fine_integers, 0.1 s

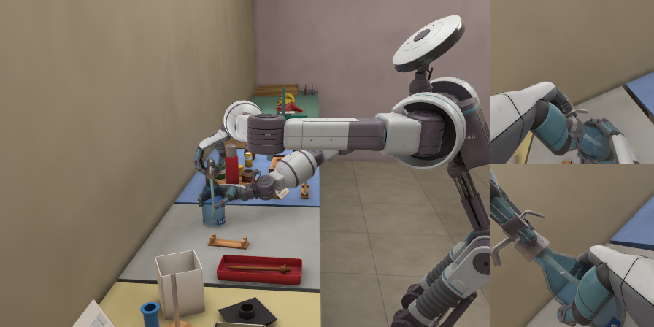R 864 243 99, 20 95 -23, 98 -20 1, 74, tips 26 11 153, 32 105 154, 7 107 155. L 863 219 243, -1 5 -100, -81 -58 -2, 36, tips 22 -30 153, 30 -85 155, 6 -87 155. Base. Camera -212 1682 848, 50 -81 -31, -85 -52 -3
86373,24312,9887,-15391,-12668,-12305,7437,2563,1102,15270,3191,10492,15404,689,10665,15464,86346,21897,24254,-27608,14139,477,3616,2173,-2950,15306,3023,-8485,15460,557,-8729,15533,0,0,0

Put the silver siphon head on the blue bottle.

86385,24312,8827,-15443,-12571,-12175,5962,2463,5108,14661,2964,7939,15207,590,9425,15284,86481,21867,24215,-27623,14154,505,3708,2164,-2948,15315,2999,-8539,15445,548,-8778,15526,-6,10,0
